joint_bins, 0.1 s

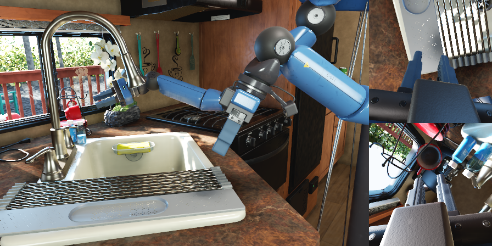R joints 70 37 71 48 -50 85, 449 -863 148, 80 -53 -29, 20 68 -71, 23. L joints -40 46 77 3 -97 -23, 584 -229 136, 30 -34 -89, -88 -46 -13, 28. Torso joints 665. Camera 1082 91 339, -74 -62 -25, -64 77 -2

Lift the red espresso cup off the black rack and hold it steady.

128 128 128 129 129 127 62 128 127 128 128 129 128 77 129
